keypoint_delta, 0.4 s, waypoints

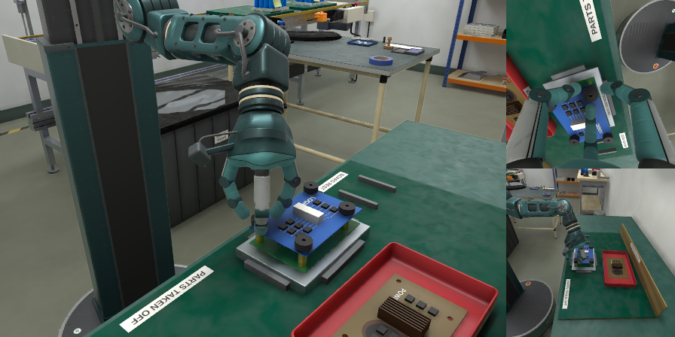R 11 342 518, 0 100 0, -2 0 100, 36, tips 0 -26 152, 23 13 152, -23 13 152. Base. Camera 428, 0 46 89, 100 0 0

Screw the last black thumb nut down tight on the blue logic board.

R499502500521499512481500485t500504500i496498500m504498500 B500500500
